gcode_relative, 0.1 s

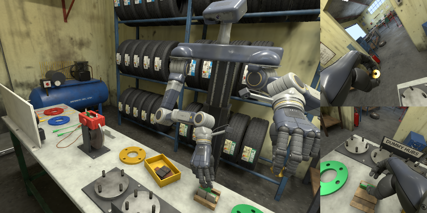R 452 139 907, 1 38 -93, 100 -2 0, 26, tips 15 26 125, 24 67 125, 6 67 125, -10 40 66, -21 39 59. L 603 291 1153, 44 7 -90, -89 -12 -45, 19, tips 15 -30 124, 23 -64 125, 6 -63 125, -10 -43 56, -22 -42 51. Base. Camera 983 219 1379, -80 -49 -34, -53 84 5

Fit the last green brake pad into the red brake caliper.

T1 G91 G1 X-1.2 Y-1.3 Z-4.5 A0.0 B0.0 C0.0 S20.7
T1 M100 (thumb) 0.1 5.4 -0.1
T1 M100 (index) -0.1 -5.5 -0.5
T1 M100 (middle) 0.0 -3.4 0.8
T2 G91 G1 X0.0 Y0.0 Z0.0 A0.0 B0.0 C0.0 S3.7
